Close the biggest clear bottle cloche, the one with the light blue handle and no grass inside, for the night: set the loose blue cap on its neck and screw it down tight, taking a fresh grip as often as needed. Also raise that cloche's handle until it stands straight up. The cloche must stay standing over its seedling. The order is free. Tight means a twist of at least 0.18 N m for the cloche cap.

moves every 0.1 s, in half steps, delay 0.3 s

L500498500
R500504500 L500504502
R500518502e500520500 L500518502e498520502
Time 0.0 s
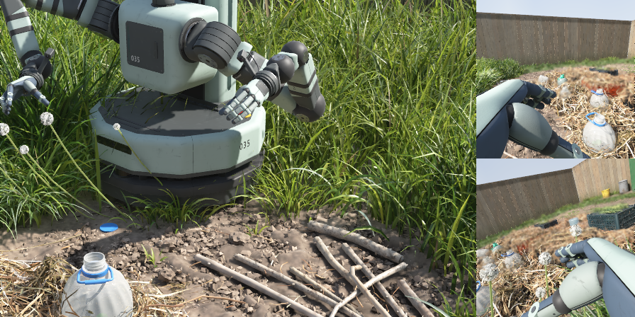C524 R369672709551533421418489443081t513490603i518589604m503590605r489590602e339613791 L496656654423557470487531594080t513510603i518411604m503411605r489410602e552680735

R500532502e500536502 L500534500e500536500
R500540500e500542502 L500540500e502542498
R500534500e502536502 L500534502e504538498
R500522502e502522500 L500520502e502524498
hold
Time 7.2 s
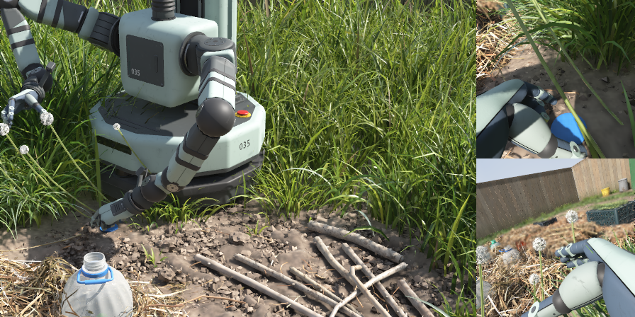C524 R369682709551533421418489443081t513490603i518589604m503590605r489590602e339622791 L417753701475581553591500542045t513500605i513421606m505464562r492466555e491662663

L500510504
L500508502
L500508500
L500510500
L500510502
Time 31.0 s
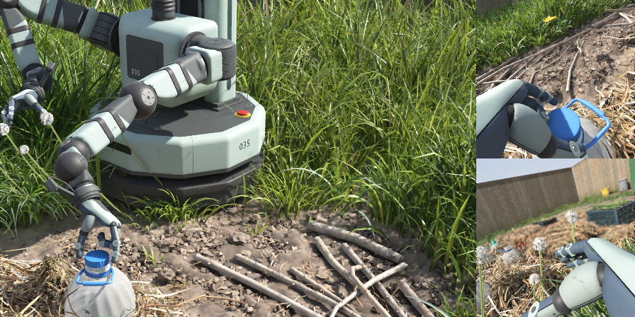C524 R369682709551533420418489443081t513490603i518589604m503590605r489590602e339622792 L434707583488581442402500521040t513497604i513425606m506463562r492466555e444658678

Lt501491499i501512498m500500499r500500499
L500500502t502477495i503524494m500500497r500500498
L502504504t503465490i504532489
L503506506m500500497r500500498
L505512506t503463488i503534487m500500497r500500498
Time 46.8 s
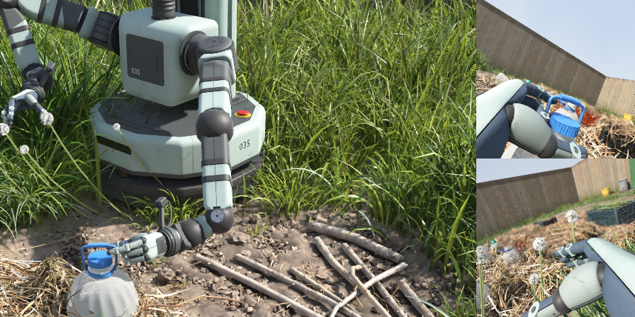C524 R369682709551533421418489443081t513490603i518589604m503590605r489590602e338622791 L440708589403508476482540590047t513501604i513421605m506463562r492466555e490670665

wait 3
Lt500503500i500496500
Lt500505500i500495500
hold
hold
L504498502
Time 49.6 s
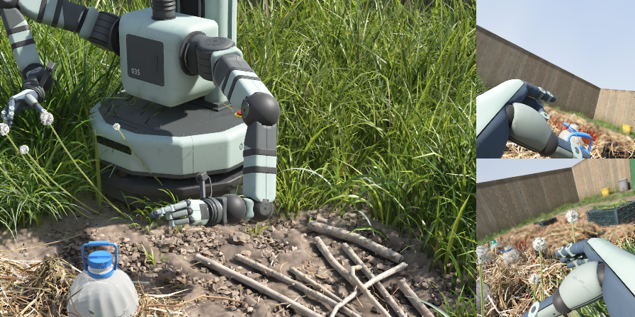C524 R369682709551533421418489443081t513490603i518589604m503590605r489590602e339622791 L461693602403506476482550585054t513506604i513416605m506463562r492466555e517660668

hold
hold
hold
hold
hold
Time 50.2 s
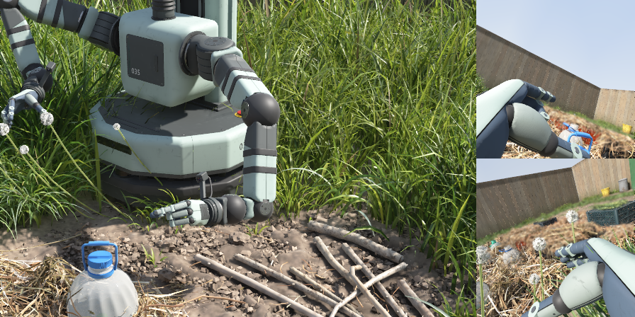C524 R369682709551533421418489443081t513490603i518589604m503590605r489590602e339622791 L461694602403506476482550585054t513506604i513416605m506463562r492466555e517660668

done
